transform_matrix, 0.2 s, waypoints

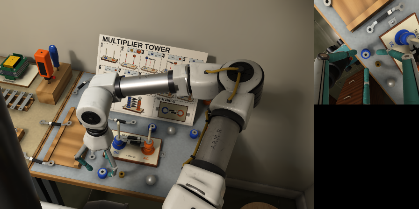R 351 22 59, 0 -1 -100, 42 -91 1, 61, tips 0 -37 199, 32 19 199, -32 19 199. Base. Camera -75 -163 870, 67 5 -74, 17 -98 9
matrix: 0.907 0.421 -0.004 0.351 0.421 -0.907 -0.009 0.022 -0.007 0.007 -1.000 0.059; gripper: 0.061; thumb: 0.000 -0.037 0.199; index: 0.032 0.019 0.199; middle: -0.032 0.019 0.199
base: 0.000 0.000 0.000

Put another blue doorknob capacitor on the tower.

matrix: 0.918 0.396 -0.006 0.349 0.396 -0.918 0.000 0.022 -0.006 -0.002 -1.000 0.048
